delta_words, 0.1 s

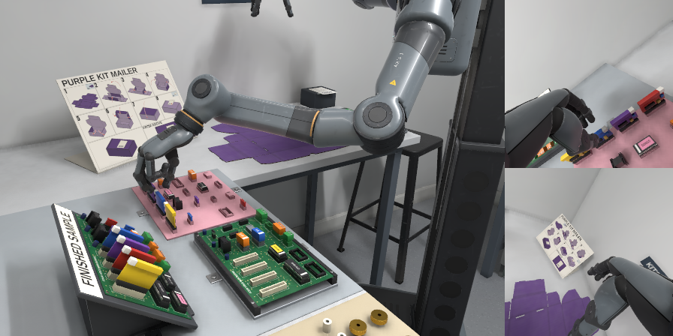R 64 103 1462, 0 100 0, -96 0 28, 96, tips 17 -13 122, 29 106 123, 6 107 125, -18 107 121. L -205 408 839, -8 100 -3, 86 9 50, 20, tips 17 -28 124, 25 -65 125, 6 -66 125, -13 -40 67. Base. Camera 1342, 0 41 91, 100 0 0

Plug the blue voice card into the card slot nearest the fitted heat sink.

R right 0 L down 12 tipaway 1 tipright 1 close 7t500495499i500502500m500503499r500500500 B500500500
